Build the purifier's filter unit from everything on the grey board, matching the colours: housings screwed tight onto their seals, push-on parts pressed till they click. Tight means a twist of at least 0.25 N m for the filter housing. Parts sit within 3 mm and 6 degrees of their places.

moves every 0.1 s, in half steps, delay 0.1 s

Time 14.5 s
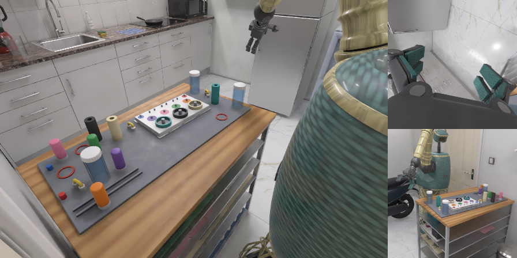C536 R580573539516570569449566445112e574452409

R483504494489530499500e520504523
R453528492480520503500e527508540
R430542487476514508500e535514554
R418544481472510511500e540518558
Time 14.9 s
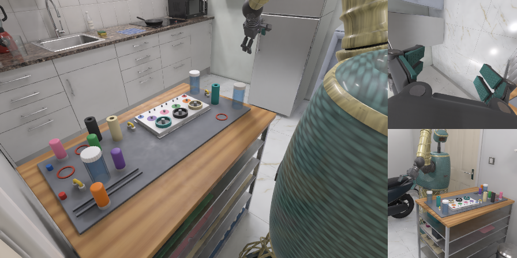C536 R574576537528577557438560450112e579452414

R411538473469506513500e541520557
R409532467465502516500e542520555
R412524462467500517500e541520552
R417516460467498517500e539518547
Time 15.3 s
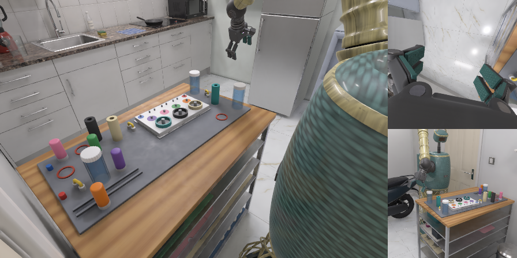C536 R555584531522591536431541440112e587456425

R421508457469496518500e536520543
R429502459471494517500e535520538
R438496464474494516500e530518533
R445492467477496515500e527516531
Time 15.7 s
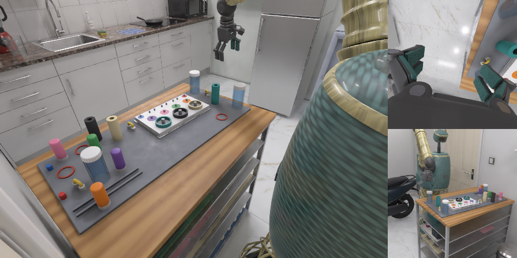C536 R538585522510598515429518432112e593460434

R454492472480496512500e522514527
R464492477484496510500e517512520
R474492485489496508500
R485496490493498505500
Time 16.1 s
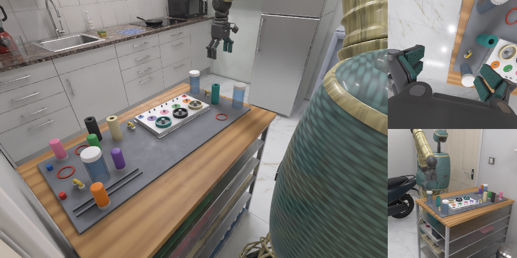C536 R529583516502600502431503428112e597463439

R494498495
hold
hold
hold
R499498497
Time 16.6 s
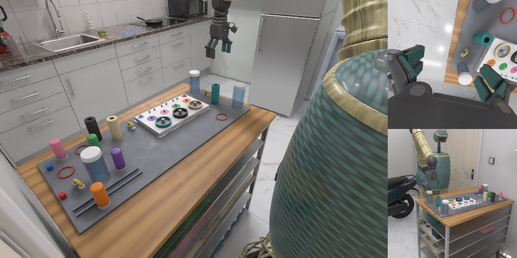C536 R527583515500600500431500428112e599464440

R499490493500498500500
R500480482500494500500
R502482456500488500500
R501492431500480500460
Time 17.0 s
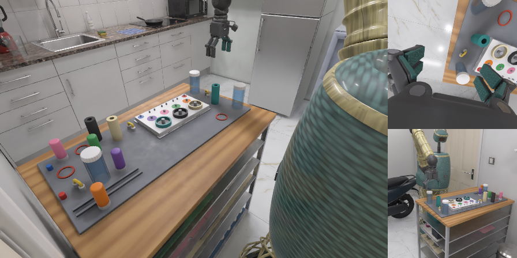C536 R527581513500600500433500426112e600463439

R502506413500474500460
R502520407500472500460
R503532405500472500469
R502536404500472500500
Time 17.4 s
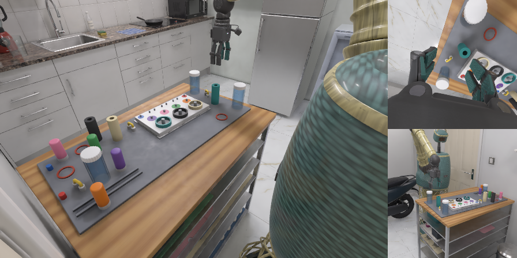C536 R528583494500600500449500414070e605458432

R502542409500474500500e509492487
R501546411500474500500e504496493
R502554416498476499500
R503558419498476499500
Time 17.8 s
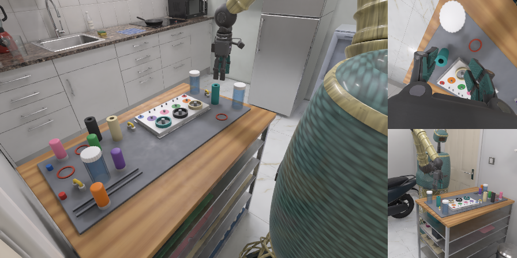C536 R528593474500600501467501406070e606455428

R501566422500478500500
R500570430499480502500
R500576437497482501500
R500580451498484499500
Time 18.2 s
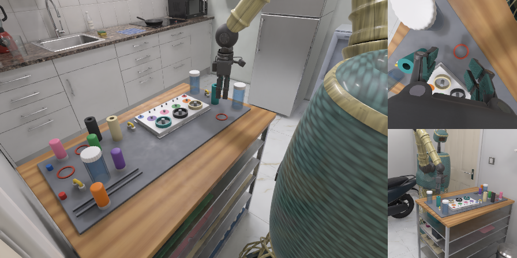C536 R528608458500600501483501401070e599456427

R500576469500490500500
R500566482
R502548492499498502500
R501530498
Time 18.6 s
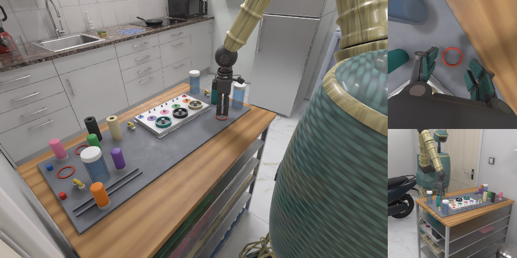C536 R529624451500600500489500401070e584460431

R500512500
hold
hold
hold
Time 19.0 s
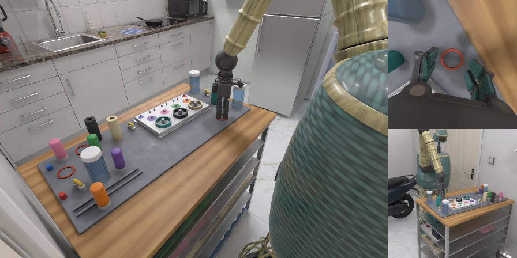C536 R529626451500600500490500401070e581462433

R500510500
R499520502
R499522502
R500518500
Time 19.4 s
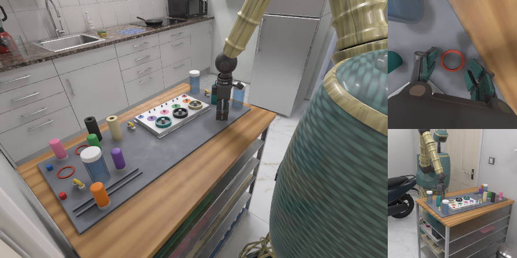C536 R528629452500600500490500401070e579463433

R501512498
hold
hold
R500498500501500498494
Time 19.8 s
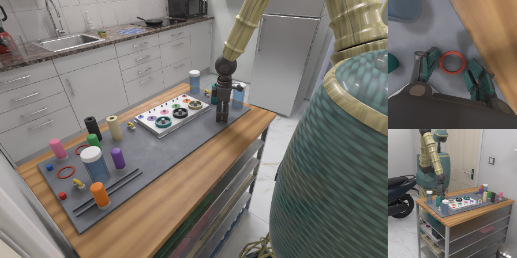C536 R529631452500600500490500401070e576464434

hold
hold
hold
R501500498500500500472
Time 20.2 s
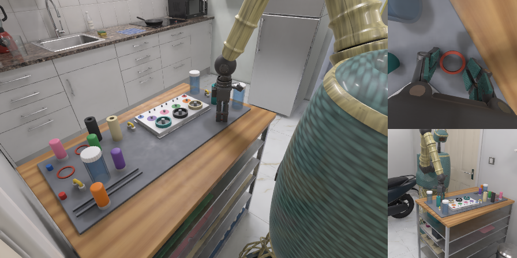C536 R529631452500600500490500401064e576464434

hold
hold
hold
hold
